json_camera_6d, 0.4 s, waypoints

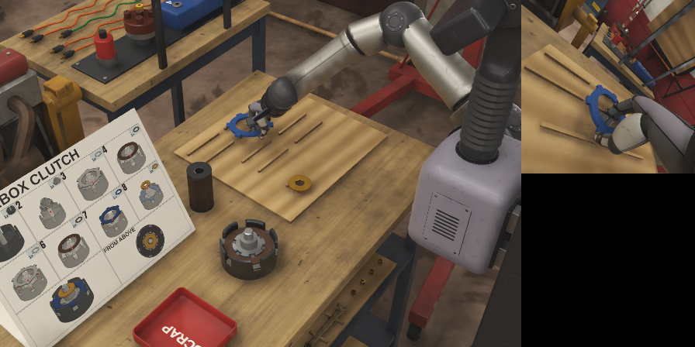R -4 -102 1669, -1 74 67, -46 -60 66, 17, tips 12 25 104, 19 55 105, 6 56 105, -8 36 47. Base. Camera 1938, 0 -74 -67
{"arm": {"position": [-0.004, -0.102, 1.669], "rotation": [-0.890, 0.300, -0.343, -0.455, -0.600, 0.658], "gripper": 0.017, "thumb": [0.012, 0.025, 0.104], "index": [0.019, 0.055, 0.105], "middle": [0.006, 0.056, 0.105], "ring": [-0.008, 0.036, 0.047]}, "base": [0.000, 0.000, 0.000]}

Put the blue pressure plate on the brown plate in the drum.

{"arm": {"position": [0.014, -0.031, 1.526], "rotation": [-0.664, 0.497, -0.558, -0.747, -0.464, 0.476], "gripper": 0.003, "thumb": [0.015, 0.051, 0.093], "index": [0.018, 0.040, 0.100], "middle": [0.005, 0.041, 0.099], "ring": [-0.008, 0.036, 0.046]}, "base": [0.000, 0.000, 0.000]}
